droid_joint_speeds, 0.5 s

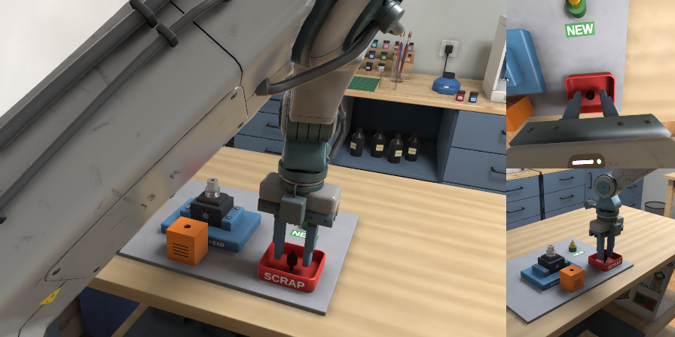R joints 38 45 47 98 -39 54 -164, 587 -53 845, -1 1 -100, 14 -99 -1, 34. Torso joints 450. Camera 51 -259 1239, 81 43 -41, 48 -88 4

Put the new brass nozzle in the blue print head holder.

[-0.19, 0.12, -0.01, -0.49, 0.06, 0.32, -0.03, 0.69, 0.000]
